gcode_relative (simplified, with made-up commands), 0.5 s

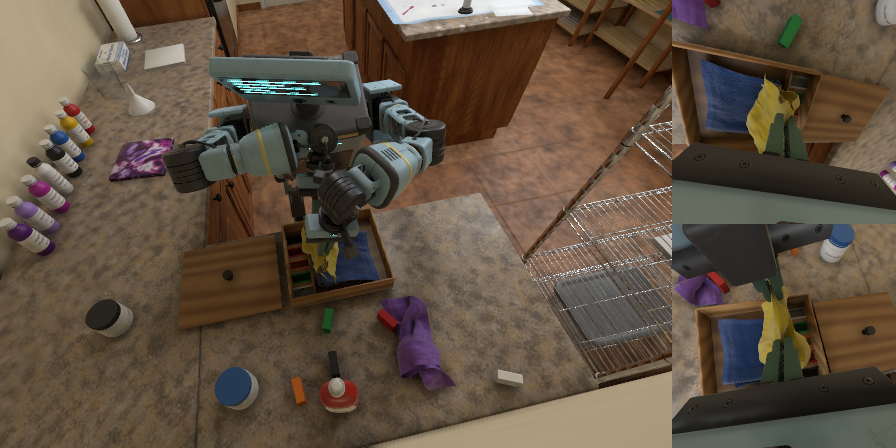R 466 -34 1096, 56 -20 -81, 0 -97 24, 3. L 550 -35 1093, -4 -24 -97, -1 -97 25, 4. Base. Camera 949 -45 1763, -57 7 -82, 19 98 -5

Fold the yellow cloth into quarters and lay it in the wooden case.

T1 G91 G1 X-0.1 Y-28.0 Z-9.7 A-5.7 B-0.4 C0.2 S2.7
T2 G91 G1 X-0.9 Y-28.1 Z-10.5 A-5.2 B0.1 C0.4 S2.4
